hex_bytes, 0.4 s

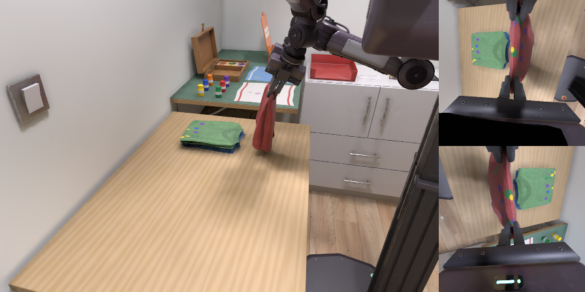R 191 367 1073, -36 93 8, -91 -37 20, 6. L 164 367 950, -32 92 23, 91 36 -20, 7. Base. Camera 595, -1 51 86, 100 1 0

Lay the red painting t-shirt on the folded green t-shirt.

8078088F68747FA803F597D97F28F179A7FE7DEF36800800800
